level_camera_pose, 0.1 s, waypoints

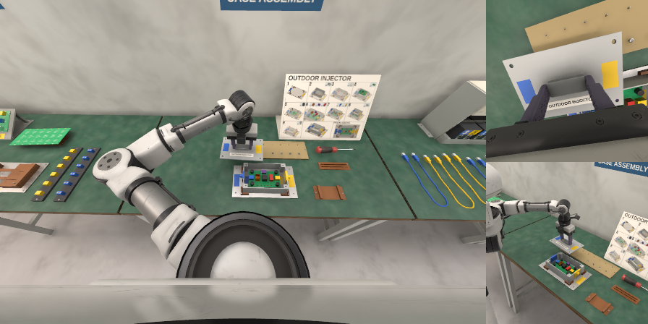R -3 526 452, 0 99 12, 100 1 -7, 59. Base. Head 0 55. Camera 630, 0 82 57, 100 0 0
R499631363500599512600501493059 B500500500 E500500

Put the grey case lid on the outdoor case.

R512632347501599511600500493049 E496497
